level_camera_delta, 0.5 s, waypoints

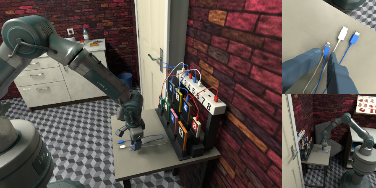R -64 589 524, -5 99 14, -32 -15 93, 20. Base. Camera 1360, -3 52 85, 100 6 0

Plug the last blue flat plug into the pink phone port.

R499521500501491500500 B500500500
